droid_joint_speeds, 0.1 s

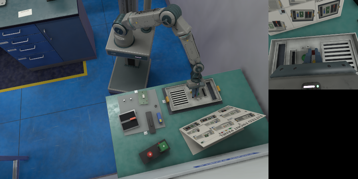R joints -77 51 -15 88 -37 21 -102, 404 581 58, 52 22 -83, 40 -92 0, 11. Torso joints 542. Base. Camera 878 271 1176, -36 -10 -93, -19 98 -3

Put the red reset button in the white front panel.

[-0.03, 0.04, -0.03, 0.01, -0.02, -0.04, 0.05, 0.94, -0.001, 0.000, 0.000, 0.00]
